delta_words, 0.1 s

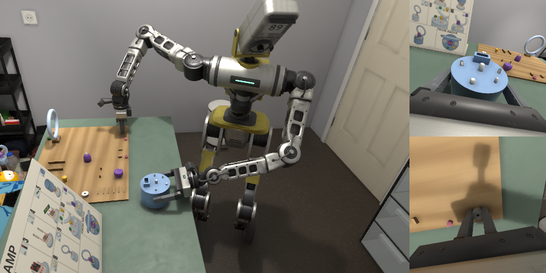R -318 777 1157, 0 100 0, -25 0 97, 21. L -108 749 759, -96 20 -19, -20 1 98, 103. Base. Camera 798, 5 56 83, 100 -9 0

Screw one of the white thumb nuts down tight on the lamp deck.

R up 2 close 7 L right 0 tipaway 0 close 8 B500500500
